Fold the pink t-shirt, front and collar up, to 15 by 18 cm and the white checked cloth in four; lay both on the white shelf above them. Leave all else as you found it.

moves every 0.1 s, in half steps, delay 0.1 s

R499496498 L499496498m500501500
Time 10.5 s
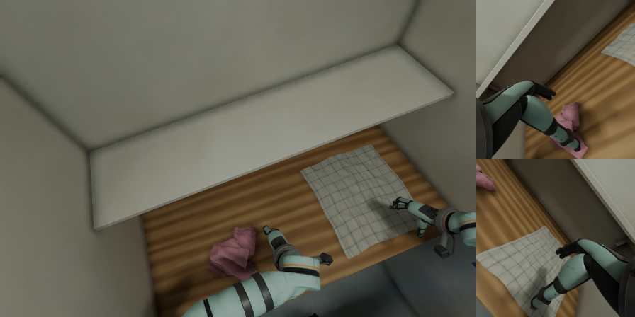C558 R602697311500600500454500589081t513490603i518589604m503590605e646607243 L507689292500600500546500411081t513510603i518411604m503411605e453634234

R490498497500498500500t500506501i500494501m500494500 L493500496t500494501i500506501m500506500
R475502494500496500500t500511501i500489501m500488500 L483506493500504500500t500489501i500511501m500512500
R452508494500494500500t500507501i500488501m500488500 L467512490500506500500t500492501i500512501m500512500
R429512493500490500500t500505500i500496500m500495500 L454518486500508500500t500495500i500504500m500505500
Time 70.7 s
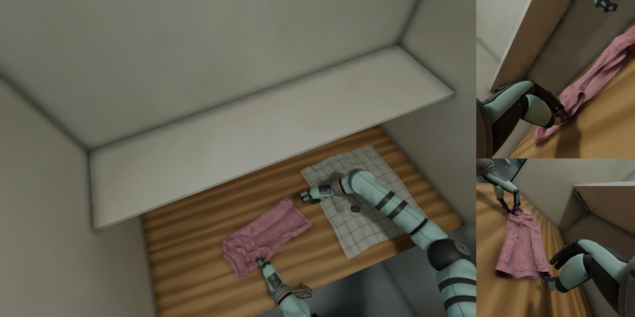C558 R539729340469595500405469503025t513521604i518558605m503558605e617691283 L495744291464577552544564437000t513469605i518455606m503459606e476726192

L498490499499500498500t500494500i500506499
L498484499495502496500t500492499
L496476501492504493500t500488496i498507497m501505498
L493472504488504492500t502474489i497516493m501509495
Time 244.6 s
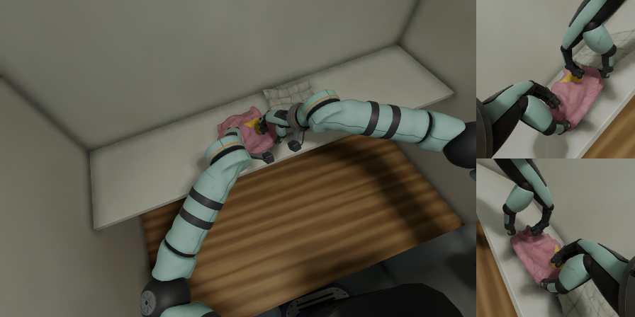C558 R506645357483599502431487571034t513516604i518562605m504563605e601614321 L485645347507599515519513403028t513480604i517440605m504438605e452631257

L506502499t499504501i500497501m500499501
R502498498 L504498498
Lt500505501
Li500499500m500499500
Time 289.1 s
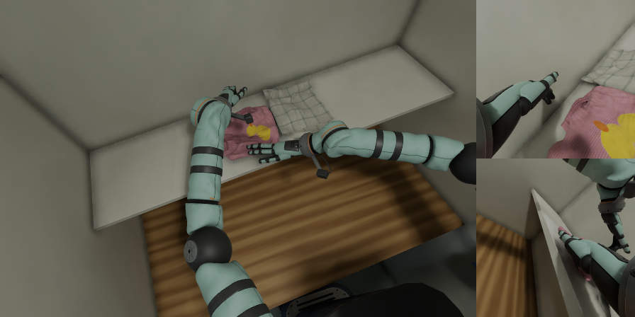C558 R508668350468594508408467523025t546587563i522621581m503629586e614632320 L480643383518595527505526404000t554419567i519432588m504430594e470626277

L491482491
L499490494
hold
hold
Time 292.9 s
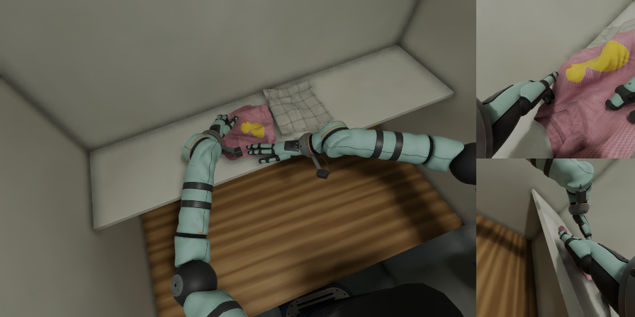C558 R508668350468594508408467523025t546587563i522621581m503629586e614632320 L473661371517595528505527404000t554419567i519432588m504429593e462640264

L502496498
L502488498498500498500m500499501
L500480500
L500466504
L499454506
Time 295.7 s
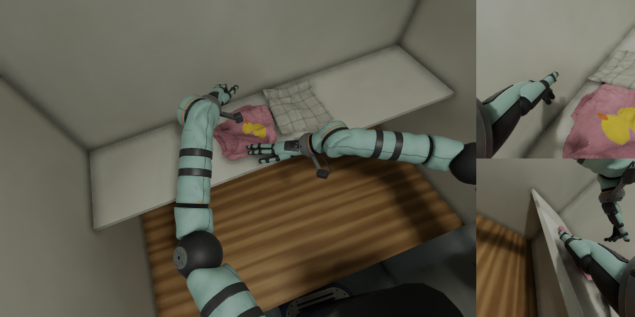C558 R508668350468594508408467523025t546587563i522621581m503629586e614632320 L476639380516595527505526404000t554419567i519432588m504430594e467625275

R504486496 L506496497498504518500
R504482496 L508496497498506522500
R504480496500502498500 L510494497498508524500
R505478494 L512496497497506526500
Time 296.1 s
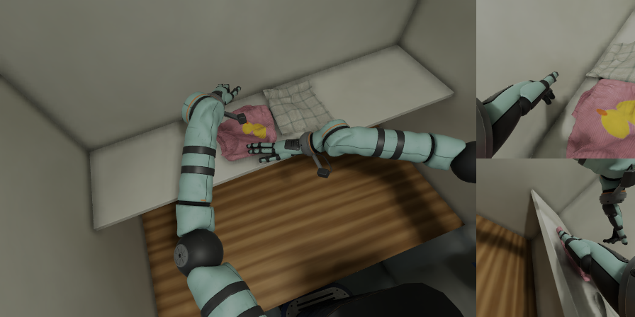C558 R509666350468595508408468524025t546587563i522621581m503629586e614630321 L476639380505597525497525403000t554419567i519432588m504430594e468623276

R505474492 L512496497497506526500
R507472493 L512496497498508524500
R511470493500508500500 L512496497498510518500
R517468494500516498500 L513498495499512512500
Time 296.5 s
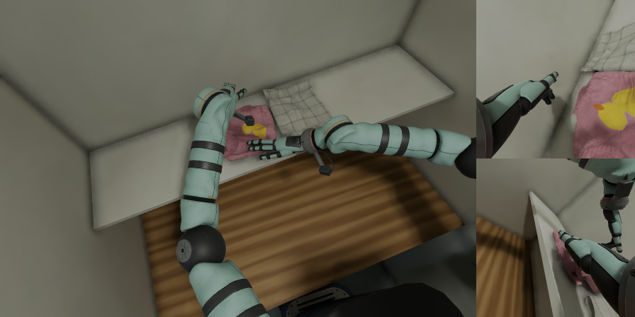C558 R510661349469595509409468525025t546587563i522621581m503629586e616627322 L478639380488596523488522403000t554419567i519432588m504430594e469622277

R527462491498520496500 L515498495499516510500
R535458488497524494500 L515496495497516508500
R541456490497524494500 L515496495497516506500
R543456496499524494500 L515498495499516506500
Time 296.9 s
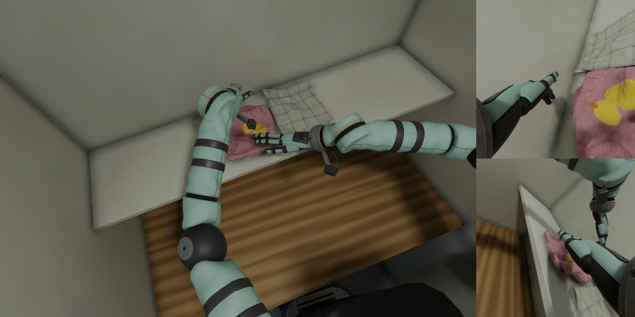C558 R516653347474596512413472541025t546587563i522621581m503629586e622622323 L480639379484596523475519405000t554419567i519432588m504430594e470622278

R538460504497526494500 L517498496499516506500
R533466509496524496500 L517498496499516506500
R531470513497524494500 L517498496499514506500
R530472517495524493500 L517498496500514504500
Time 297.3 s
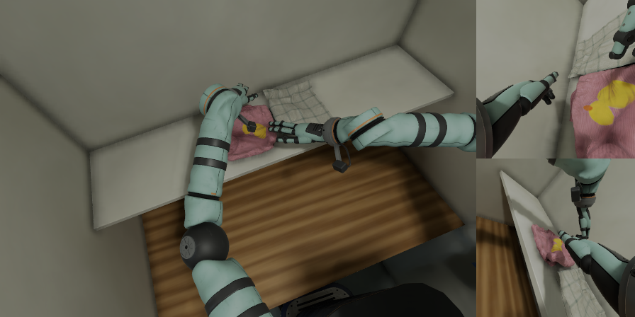C558 R524645349481597514421476557025t546587563i522621581m503629586e625616324 L483639379482595525463517409000t554419567i519432588m504430594e471622278

R528472517495524493500 L519496496500514504500
R526476519497522494500 L516496498499512506500
R520482516498516496500 L514498497498510504500
R513488509498510498500 L510498497498506502500
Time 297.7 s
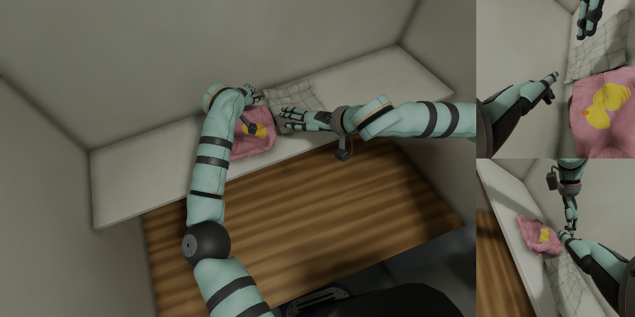C558 R530640354487598514432482571025t546587563i522621581m503629586e626611324 L487639379481595526453515413000t554419567i519432588m504430594e472621279

hold
R502496498 L502496496
hold
hold
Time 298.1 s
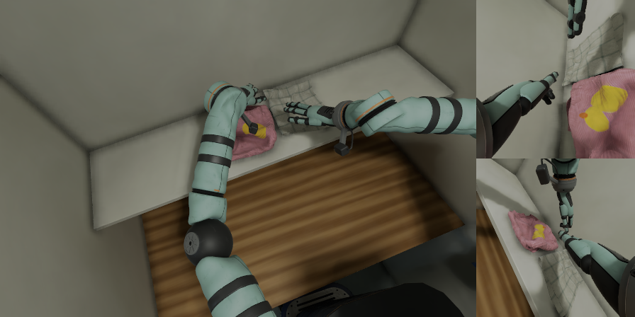C558 R531639355489598513434482573025t546587563i522621581m503629586e626610325 L487639379481595526452514414000t554419567i519432588m504430594e472621279

hold
R502498498
hold
L500496496
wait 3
Rt503499501i500499502
Rt516484509i499492508m500495505
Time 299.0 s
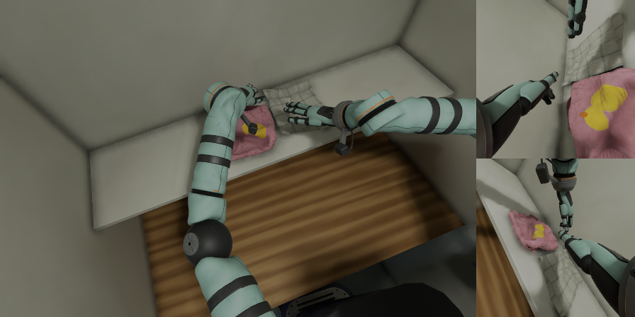C558 R531639355488598513434482573025t547587563i522620582m503629586e626610324 L487639379481595526452514414000t554419567i519432588m504430594e472621279

Rt518460525i497482516m500482514
Rt500437536i496476518m500474516
Rt464424533i497477514m500469513
Rt454439519m500478507
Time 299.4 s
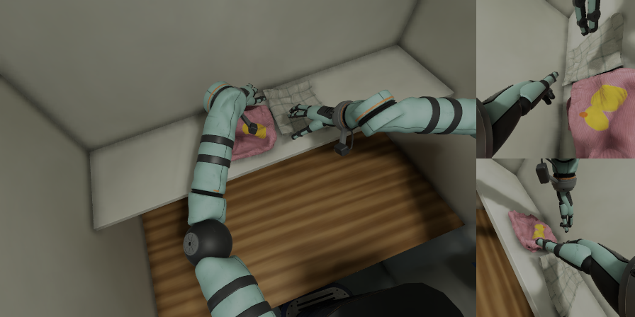C558 R531639355488598513434482573060t553527600i519597601m504602603e626610325 L487639379481595526452514414000t554419567i519432588m504430594e472621279

Rt464463504
Rt483482497
Rt490493498m500498500
Rt494497499 Lt502502501i500500502
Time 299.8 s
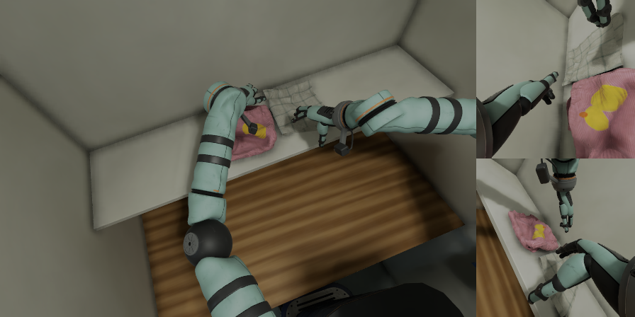C558 R531639355488598513434482573081t517490604i518590604m504590605e626610325 L487639379481595526452514414000t554419567i519432588m504430594e472621279

Lt509517511i500495510m500497503
Lt506543527i499487516m500494506
Lt483567534i499485513m500486509
Lt452573525i499489506m500485508
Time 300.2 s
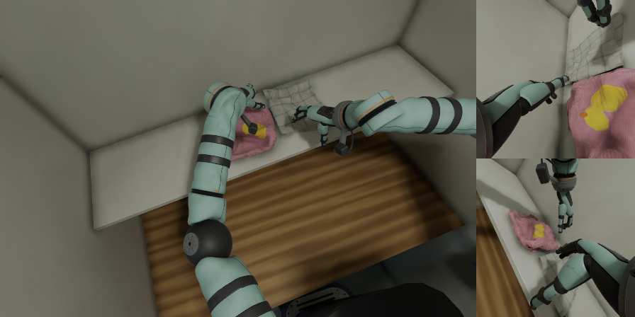C558 R531639355488598513434482573081t513490603i518590604m504589605e626610325 L487639379481595526452514414025t560458593i519418604m504422600e472621279

Lt458551511m500491504
Lt470528499i499496499m500495501
Lm500498501
Lt494505498
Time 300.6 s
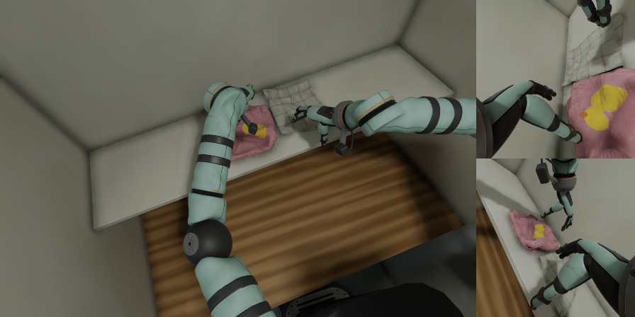C558 R531639355488598513434482573081t513490603i518590604m504589605e626610325 L487639379481595526452514414081t515508604i518412604m504411605e472621279

Li500499500 B500503500
Lt499501500 B499515500
B498531500
B497542500
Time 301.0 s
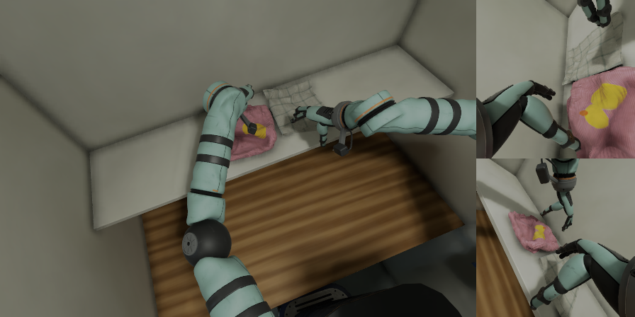C558 R528639354487598513434482573081t513490603i518590604m504589605e619610322 L484639378480595525451513414081t513511603i518411604m504410605e465621277

L473500487 B496546500
B496544500
B497533500
B499517500
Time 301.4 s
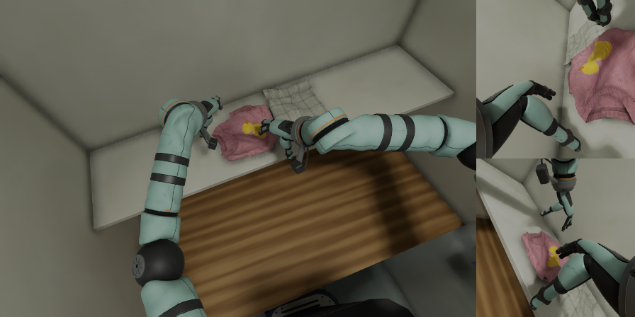C558 R504639344490599514433483573081t513490603i518590604m504589605e602610316 L460640368482595526452515414081t513511603i518411604m504410605e448621270

hold
hold
hold
hold
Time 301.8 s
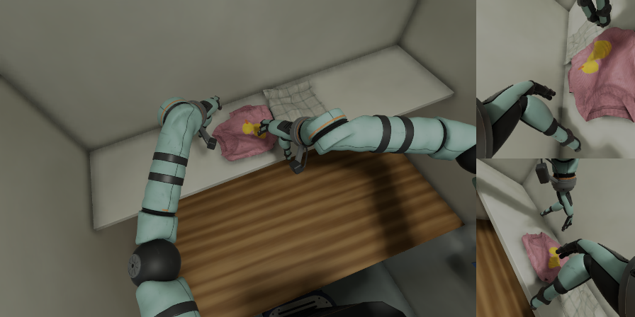C558 R510640347488598513434482573081t513490603i518590604m504589605e602610315 L466639371480595525451513414081t513511603i518411604m504410605e448621271

L475498487502500498500
hold
hold
hold
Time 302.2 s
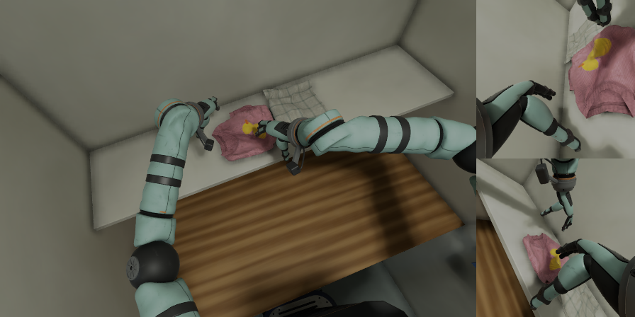C558 R505639345489598513433483573081t513490603i518590604m504589605e601610315 L461639369481595526452515414081t513511603i518411604m504410605e447621270

hold
R508498503498500502500t500501500i500497501m500499500 L516496504500502502500t500499501i500501501m500501500
R492498501496500504500t500506501i500489501m500493500 L508498501500504502500t500494501i500506501m500507500
R474498499496500504500t500511501i500484501m500488500 L502498500500506502500t500489501i500511501m500512500
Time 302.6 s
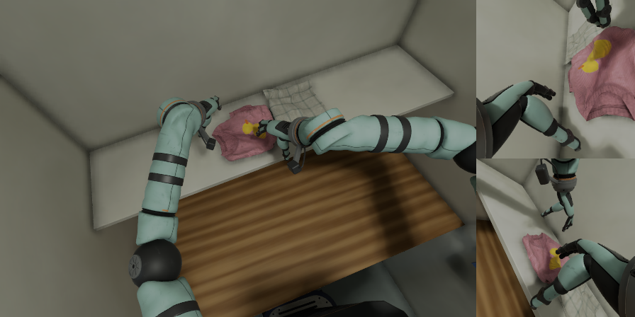C558 R506639346487599511434483573081t513492604i518585605m504587605e600610315 L464639371481594526450514415081t513508604i518414605m504413605e448621270

R464498500494502503500t500515501i500487500m500488500 L500500502500508502500t500485501i500513501m500511500
R462500500491502505500t499513500i500488500m500488500 L500504502500508502500t500487500i500512500m500512500
R468504503491502507500t499511500i500488500m500488500 L506504503500510502500t500488500i500511500m500512500
R473506505493502507500t500511500i500495500m500488500 L512504505500510504500t500489500i500510500m500512500
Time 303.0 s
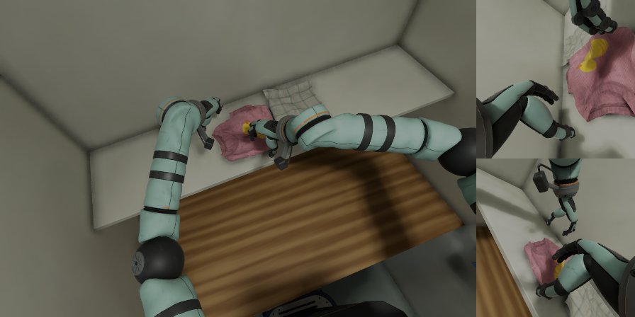C558 R498640347484599505435485575049t512508605i518567605m504571605e593611315 L464641372481594527444513418051t513492605i517429606m504428606e450620272

R477506506493502505500t500505500i500495500m500495500 L514506505500508504500t500494500i500504500m500505500
R479506504491502505500t500504500m500495500 L514506503500508504500t500496500i500505500m500505500
R476506501491500507500t500503500 L512506503500510502500t500501500i500502500m500501500
R474508501493500507500t501507499i500496499m500497499 L510508503498510502500t500492499i500507499m500504499
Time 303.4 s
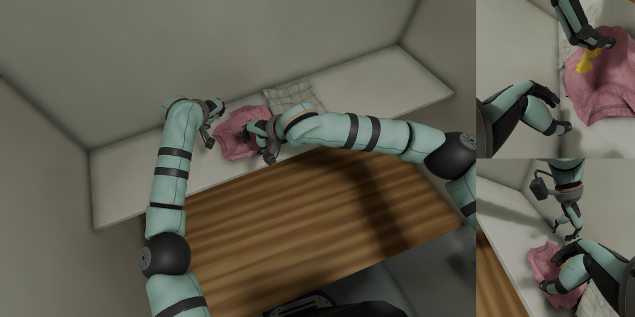C558 R492642348480598499436488576036t513514605i518563605m504563605e588613314 L466643374481594528438511422038t513486605i517436606m504436606e453620274

R476510503493502505500t500501500i499500500m500499500 L510512503498508502500t500499500i500501500m500502500
R479514504491502505500t499500500i500501500 L510514501500508502500t500493499i500505499m500503499
R481516504491500505500t500499500 L510514501500508502500t500501500i500498500m499500500
R483520504493500505500 L512516501500506500500m500499500
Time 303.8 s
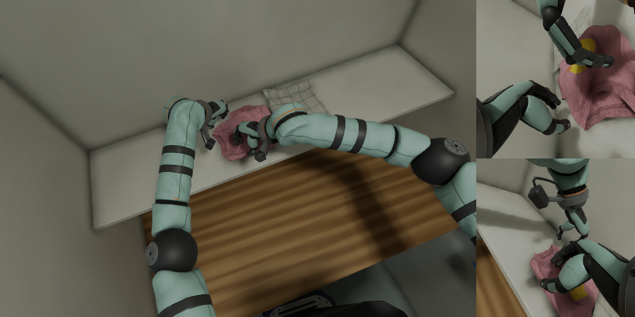C558 R486646349476597493437490577033t513516604i518562605m504562605e583616313 L468647375481594528433509426029t513481604i517440605m504438605e457620275

R486522503493500505500 L512516501500506500500
R490516501495500506500 L508512499500506502500
R494508497 L506506499t500501500
R498502498 L504502496
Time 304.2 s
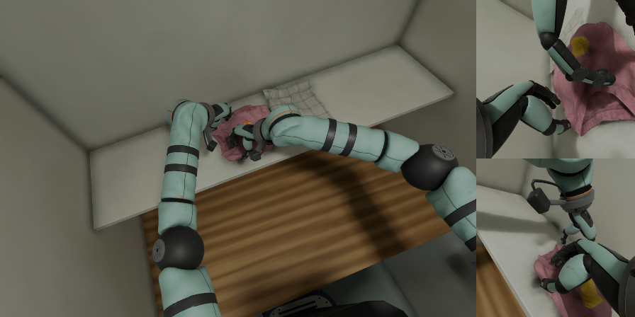C558 R483650350473596489438491578033t513517604i518563605m504562605e580619312 L470650376482594529430508429033t513483604i517437605m504437605e459620276

hold
R502496496
hold
hold
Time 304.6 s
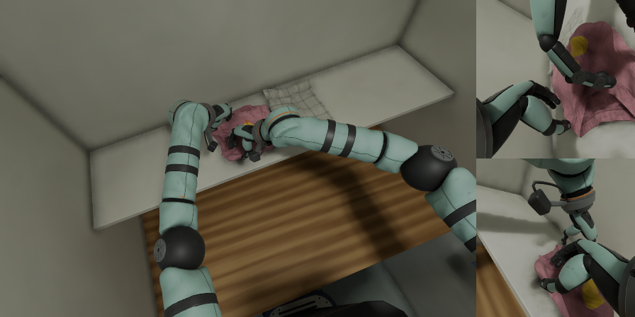C558 R483650350473596490438491578033t513517604i518563605m504562605e580619312 L470650376482594529430508429034t513484604i517437605m504437605e459620276

hold
hold
L501496494
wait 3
R500500496 L500500496498500500500
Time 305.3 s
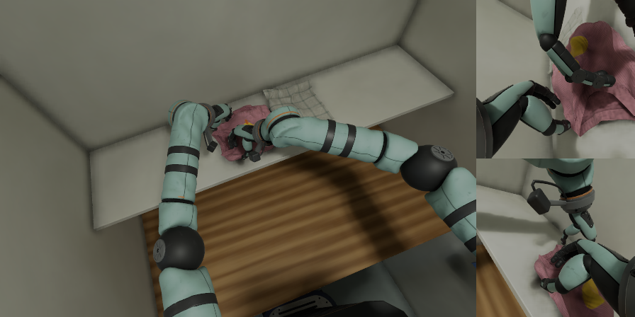C558 R483650350473596490438491578033t513517604i518563605m504562605e580619312 L469650376482594529430508429034t513484604i517437605m504437605e459621276

R497506494498500498500 L498504496
R495512493498502496500 L498510496498502502500
R493516493498502496500 L496516496496502504500
R497518494 L498518496
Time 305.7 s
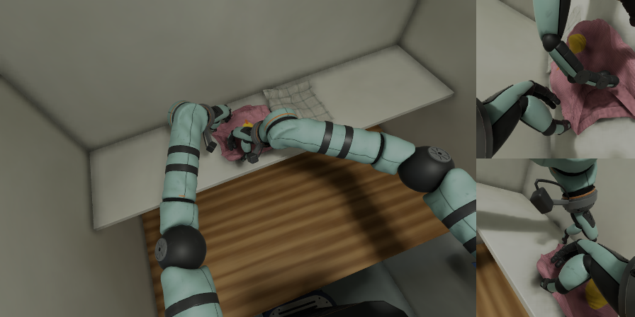C558 R482653349475596489438493578033t513517604i518563605m504562605e577620311 L468653376481594527430506429034t513484604i517437605m504437605e461620277

R498516496 L502518496
R500512496 L502512496
R502506496 L502506496
L503502494
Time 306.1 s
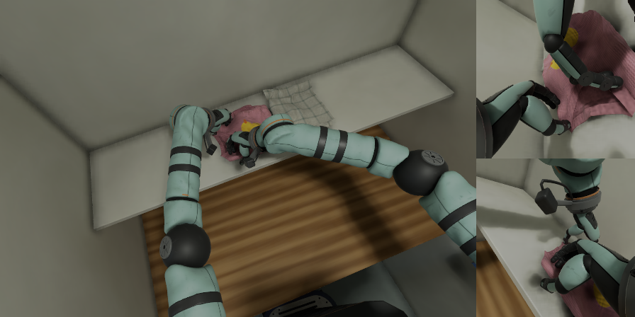C558 R481657349475596488438493578033t513517604i518563605m504562605e577621311 L468657376481595526430505429034t513484604i517437605m504437605e462620277

R502500498
Li501500500
hold
R502500498m499500500
hold
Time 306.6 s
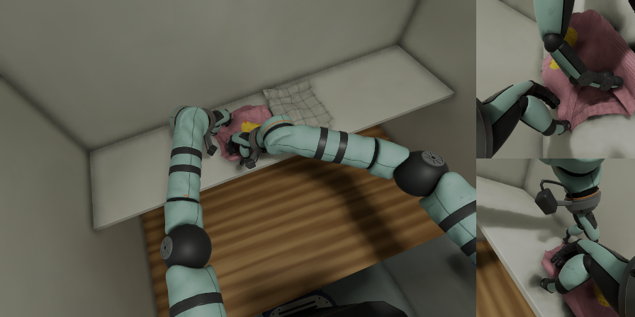C558 R481657349475596489438493578033t513517604i518563605m503563605e577621311 L468657376481595526430506429034t513484604i518437605m504437605e462621277

R502502498
Lt500501501
R502502498
Li500500501
Rm500501501
hold
L500502496t501501500
Rt500501500i500499500m500500501 Lt501497500i500504500m500501500
Rt500504500i500496500m500496501 Lt500494499i500507499m500505500
Li500508499
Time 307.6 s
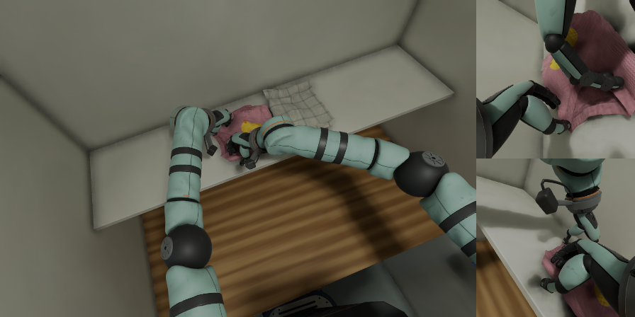C558 R481657349475596489438493578032t513518604i518561605m504563605e577621311 L468657376481595526430506429030t512482605i517440606m504439605e462621277

Rt500504500i500496500m500496500 Lt500494499m500505500
Rt500504500i500496500m500495500 Lt500496500i500505500m500505500
Ri500496500 Li500505500m500505500
Rt500503500i500496500m500496500 Lt500497500i500505500m500505500
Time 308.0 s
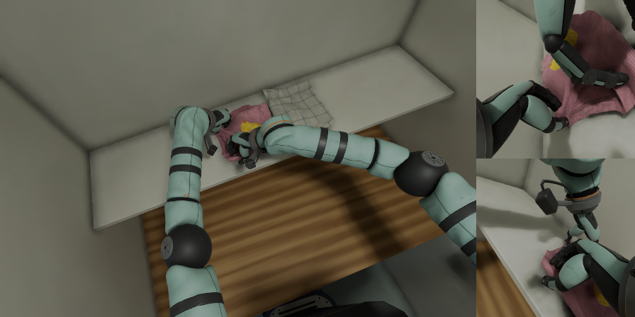C558 R481657349475596489438493578022t513523604i518556605m504558605e577621311 L468657376481595526430506429019t512477604i517445606m504445605e462621277

Rt500503500i500496500m500496500 Lt500496500i501506500m500505500
Rt499503500i500496500 Li501506500m500505500
Rt499503500i500496500m500496501 Lt500496500i500507499m500505500
Rt500504500i500496500 Lt500496500i500508499m500505500
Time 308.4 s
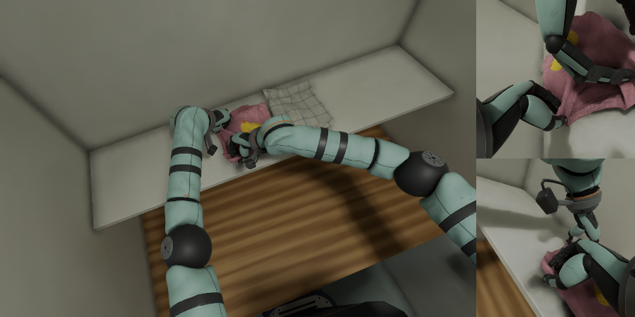C558 R481657349475596489438493578014t513526604i518551605m504555605e577621311 L468656376481595527430506429009t512473605i518451606m504452605e462621277

Rt500504500i500496500m500501501 Lt500495500i500502499m500505500
R502504498t500504500i500495500 Lt501495500m500505500
Rt500504500i500495500 Lt501494500m500505500
Rt500504500i500495500 L500502496t501493500m500506500
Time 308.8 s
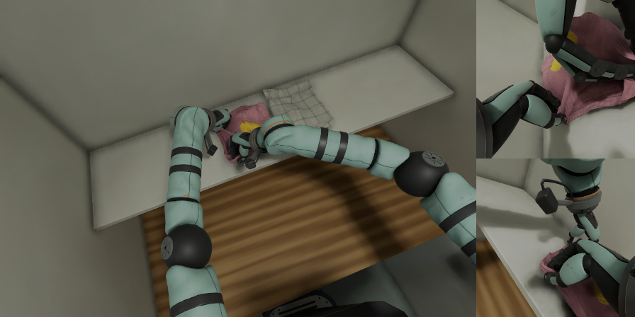C558 R481657349475596489438493578008t513530605i518547606m504555604e577621311 L468656376481595526430506429004t512470605i518451605m504457606e462621277

Rt500505500i500494499 Lt500492499m500506499
Rt500505500i500493499 Lt501491498i500502499m500503498
Rt500506500i500493498 Lt502478492i499512496m500508496
Rt500508499i499497499 Lt504467483i499520491m501512493
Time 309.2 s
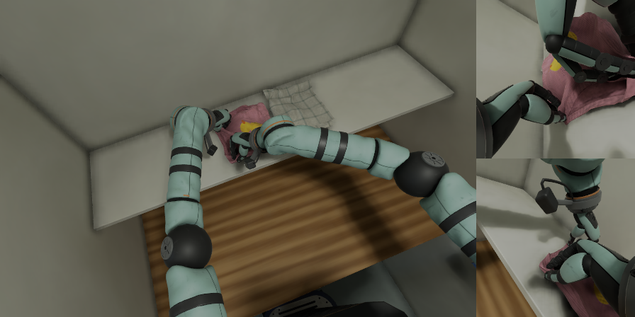C558 R481657349475596489438493578006t513531606i519545606m504555604e577621311 L468657376481595526430506429001t512468606i518452605m503458606e462620277

Rt500510498i499495498 Lt506462477i499523488m502515491
Rt502521491i497486494m500496499 Li499521489
Rt504531483i497476489m500491497
Rt506536477i498472485m500489496 L500502498
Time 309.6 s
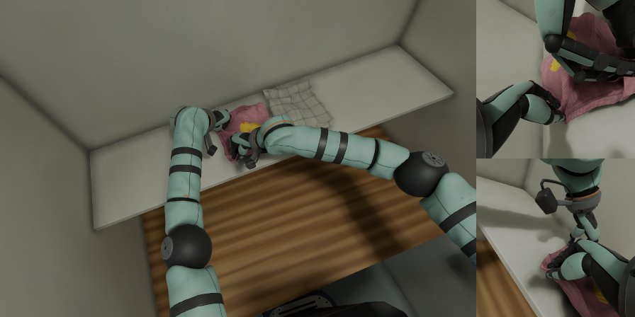C558 R481657349475596489438493578002t510535605i515546606m504552603e577622311 L468657376481595526430505429000t512468605i518455604m502458606e462620277

Ri500471485
R502502498t507535478 L502502496
hold
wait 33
R502496498500498498500 L502494496500498500500
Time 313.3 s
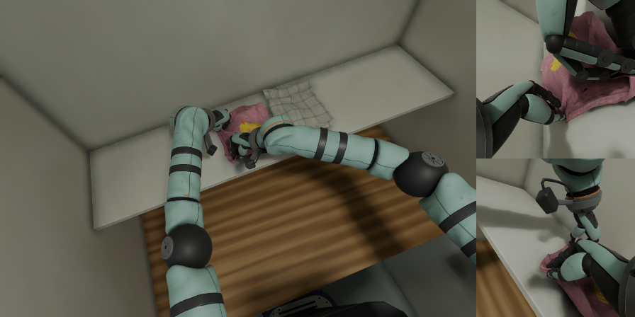C558 R481657349475596489438493578000t511536605i518545606m504551603e577622310 L468657376481595526430505429000t513467605i518454605m502458606e463620277

R504486498502498498500 L503486494
R506474499 L501476492502496498500
R508462497504498500500 L503464490502494496500
R511458493504496498500 L503458488503494494500m502513492
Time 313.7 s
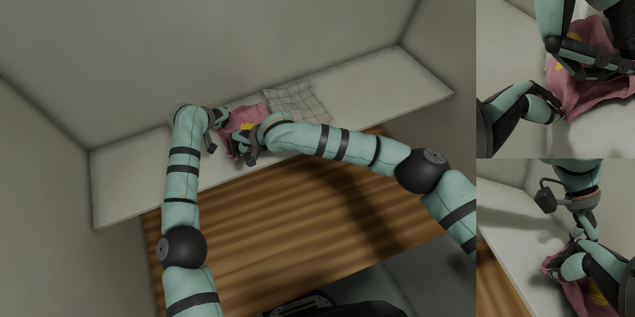C558 R482652349476597490437492577000t511537604i518545606m504551603e578619311 L468652376481595526432507427000t514467605i518454605m503460606e459621276

R513458495504496498500t507534479 L503458488503494494500
R513458495504498498500 L505460488501492494500
R513460495504498496500 L505460488501490494500t504463478
R514460497504496498500 L503460488501490494500
